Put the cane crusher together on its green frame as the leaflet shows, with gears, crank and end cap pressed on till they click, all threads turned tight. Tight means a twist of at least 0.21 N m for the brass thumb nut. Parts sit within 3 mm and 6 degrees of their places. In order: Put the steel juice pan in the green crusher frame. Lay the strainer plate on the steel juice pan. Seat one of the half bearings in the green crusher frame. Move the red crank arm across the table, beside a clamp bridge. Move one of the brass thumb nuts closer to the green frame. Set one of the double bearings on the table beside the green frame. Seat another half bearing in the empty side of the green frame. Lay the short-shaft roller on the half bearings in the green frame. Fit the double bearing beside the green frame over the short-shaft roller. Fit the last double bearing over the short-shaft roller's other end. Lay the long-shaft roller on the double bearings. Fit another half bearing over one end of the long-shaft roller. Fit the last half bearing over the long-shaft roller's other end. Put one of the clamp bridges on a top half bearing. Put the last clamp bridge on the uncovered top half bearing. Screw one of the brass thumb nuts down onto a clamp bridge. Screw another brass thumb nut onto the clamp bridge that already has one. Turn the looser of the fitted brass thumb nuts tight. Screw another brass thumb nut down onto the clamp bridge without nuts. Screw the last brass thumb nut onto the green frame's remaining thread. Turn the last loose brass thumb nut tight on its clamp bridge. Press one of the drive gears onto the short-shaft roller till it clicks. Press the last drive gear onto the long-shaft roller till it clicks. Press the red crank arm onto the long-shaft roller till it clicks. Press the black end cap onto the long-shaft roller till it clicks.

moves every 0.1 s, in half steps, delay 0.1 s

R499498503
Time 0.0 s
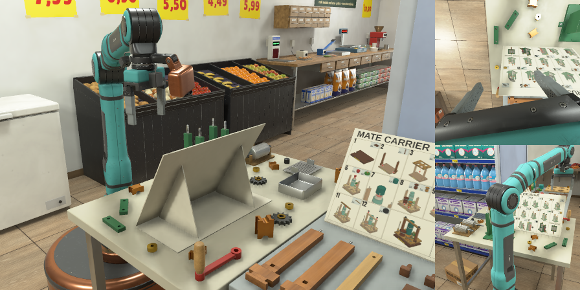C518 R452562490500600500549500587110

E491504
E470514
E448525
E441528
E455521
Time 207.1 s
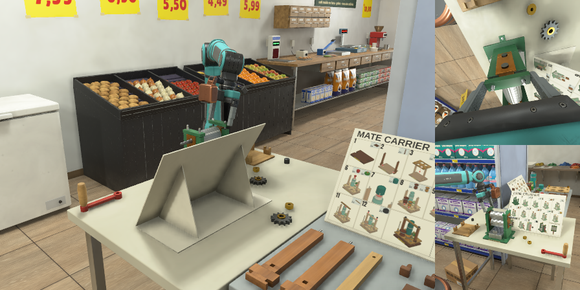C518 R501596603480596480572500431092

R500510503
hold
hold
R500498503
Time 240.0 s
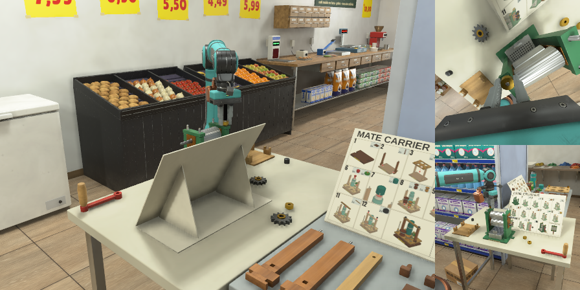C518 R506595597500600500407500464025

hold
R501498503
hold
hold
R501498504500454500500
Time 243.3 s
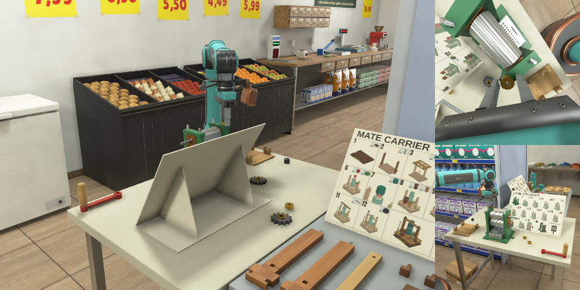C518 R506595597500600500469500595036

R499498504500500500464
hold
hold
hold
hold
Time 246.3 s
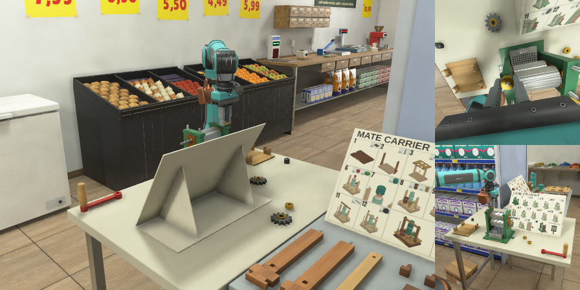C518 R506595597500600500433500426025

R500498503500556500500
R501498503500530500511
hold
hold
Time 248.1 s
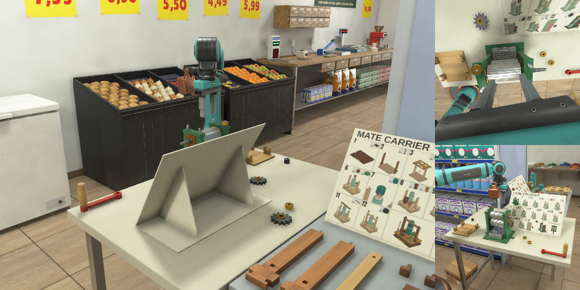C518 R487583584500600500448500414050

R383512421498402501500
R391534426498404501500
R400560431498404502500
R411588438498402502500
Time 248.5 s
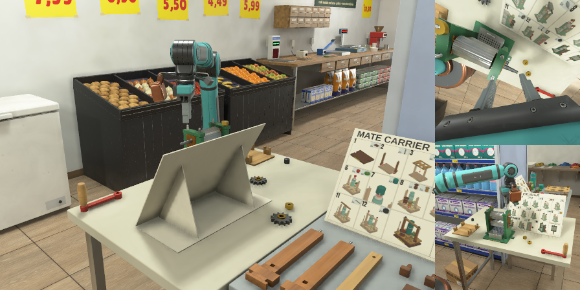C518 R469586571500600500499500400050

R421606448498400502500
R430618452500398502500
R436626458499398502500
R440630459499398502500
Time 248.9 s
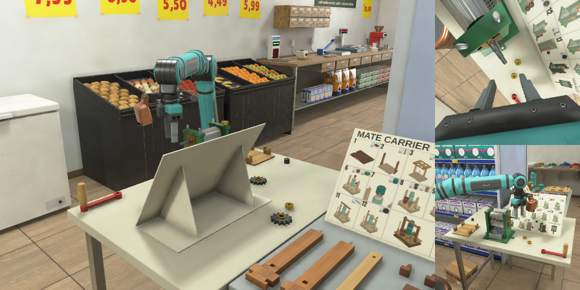C518 R457602563500600500550500414050

R442630461500400500500
R443628462500402500500
R446620464500406500500
R458600472498422501500
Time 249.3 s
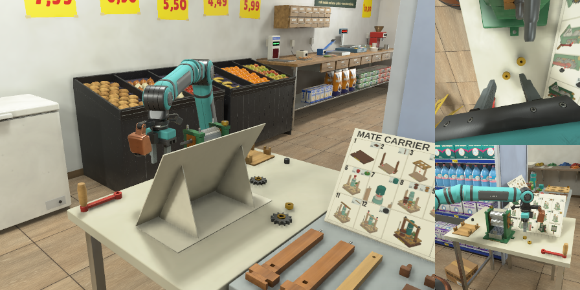C518 R448623556500600501588501452050

R469572481498442501500
R482540489498466501500
R491516496
hold
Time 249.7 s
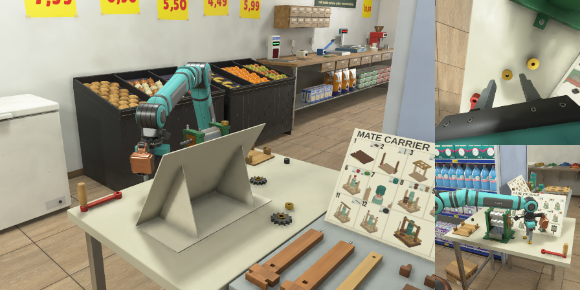C518 R443635552500600500598501481050

hold
hold
R500510500
R500524500500498500500
R500542500
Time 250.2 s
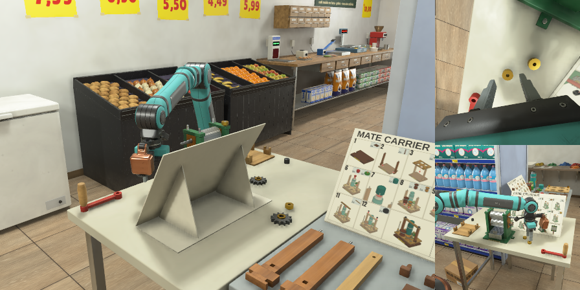C518 R442635552499600500598501482050

R500550500
R500546502
R500534502
R500518502
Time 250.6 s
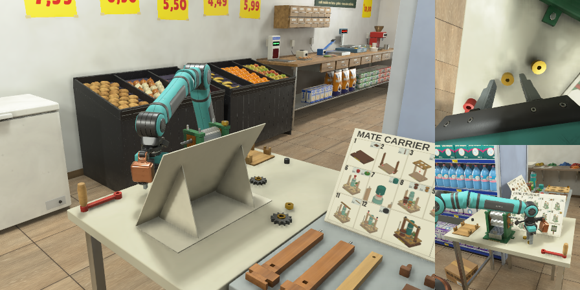C518 R442642552500600500599501483050

hold
hold
R500498502500500500460
R500498502500500500460
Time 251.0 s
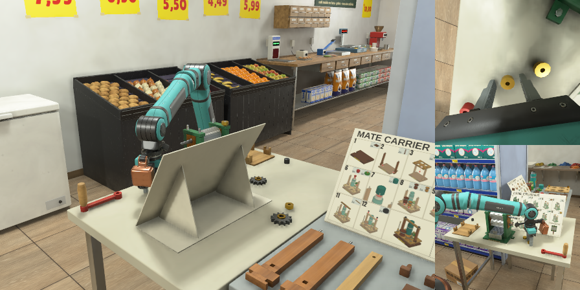C518 R442645552500600500599501483050

R500498502500500500460
R502496502498500500473
R502494502
R502486502
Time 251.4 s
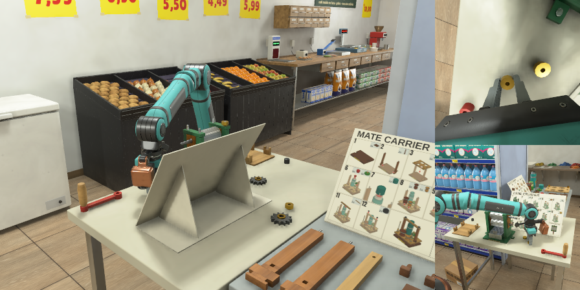C518 R442645552500600500599500483027

R500474502
R500454502
R501440504
R501440504
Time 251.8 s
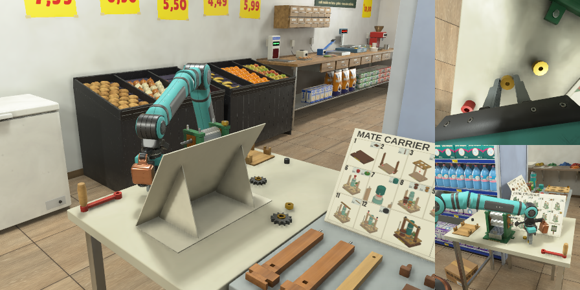C518 R442643552499600499599500483027

R501448504
R500466502
hold
hold
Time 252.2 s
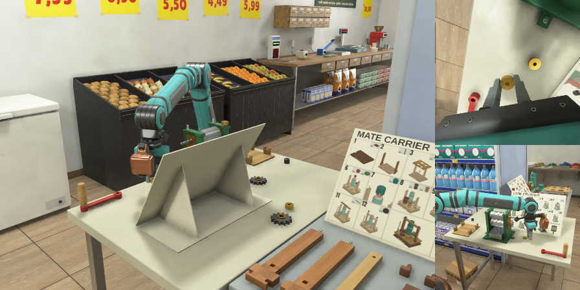C518 R442635552499600499599500483027

hold
hold
R502482512500488500500
R504466526500472500500
R506436548500446500500
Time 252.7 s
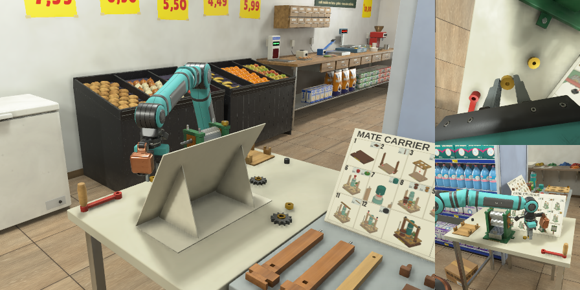C518 R442634552499600500599500484027

R508408568500422500500
R510388582500404500500
R512378591502392500500
R516376595502388500500
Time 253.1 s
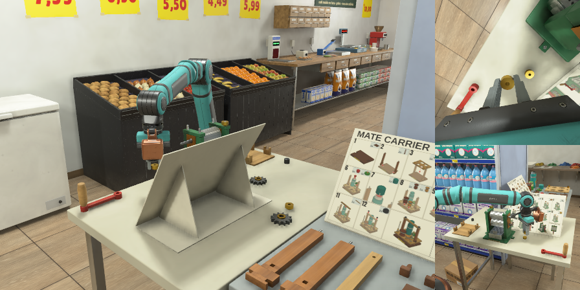C518 R443622560499600499598501519027

R521376597502386501500
R533380599502386501500
R547388601502386501500
R567404599501386501500
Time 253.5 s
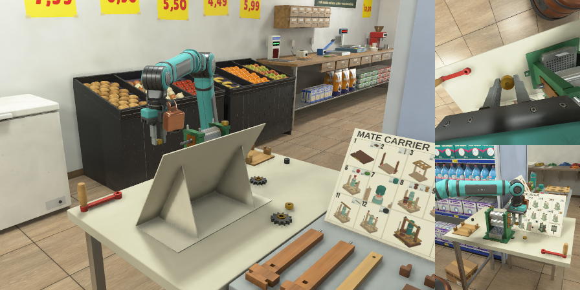C518 R446604575499600499569501572027

R589424596503388500500
R609446589502388499500
R623464585502388499500
R634478578502386500500
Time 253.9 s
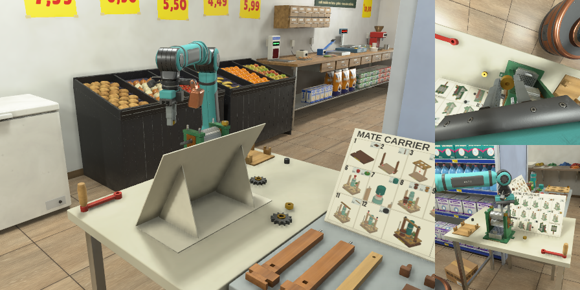C518 R456592587499600499523501597027

R638486575502386500500
R639492571502388498500
R634496567503394499500
R611498554501412498500
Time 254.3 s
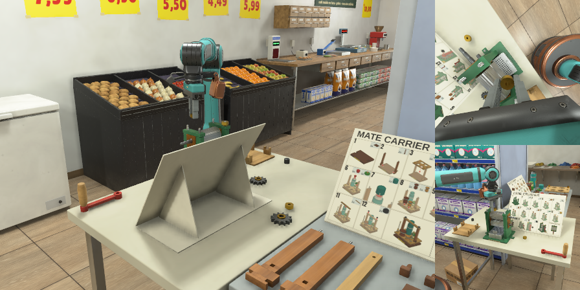C518 R479588601499600499456500590027

R584498540501434498500
R550500525501460499500
hold
hold
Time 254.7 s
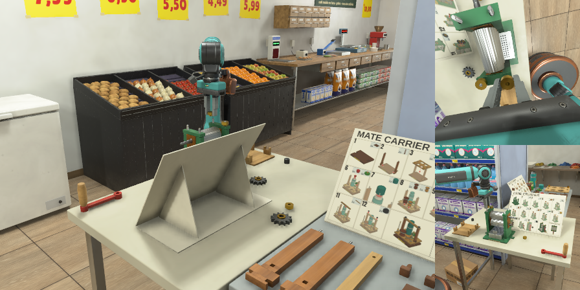C518 R493588608500600500424500565027

hold
hold
R502502503
R504510502
R504516502
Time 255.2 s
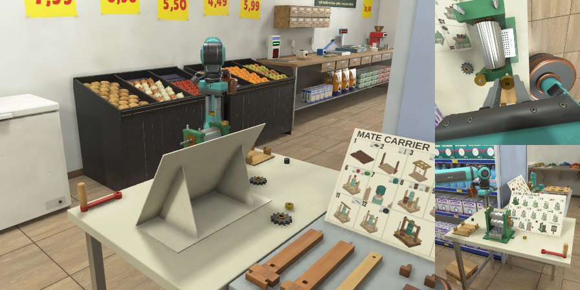C518 R494589608500600500422500562027

R501518502
R501518502
R500518503
R501518502
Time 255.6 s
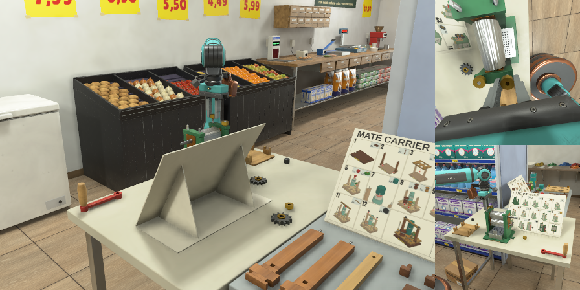C518 R495591608500600500422500562027

R502514503499508498500
R502508503499546498500
R503502503499590498500
R503500503500626500500
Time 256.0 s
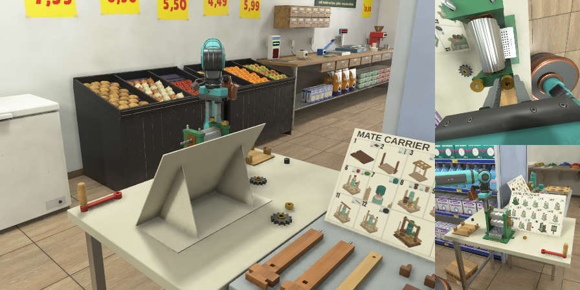C518 R495594608500600500425500566027

R503500503498646499500
R503500502498652499500
R504500501498654499500
R502500502498654500500
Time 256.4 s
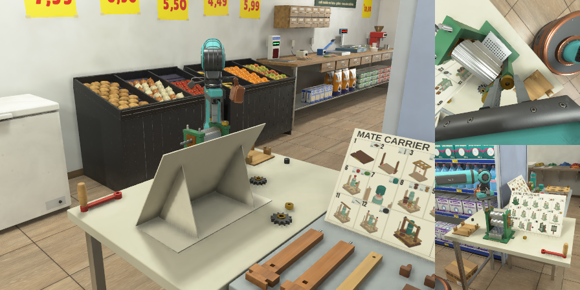C518 R495594608500600500486500599027

R502500502498656500500
R502500501498656501500
R503500501500656500500
R503500503500654500500
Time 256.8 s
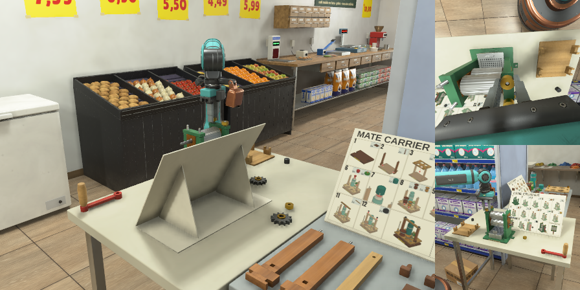C518 R495594608500600500564500577027

R503500503500654500500
R503500504500654500500
R501500502500656500500
R502500502500656500500
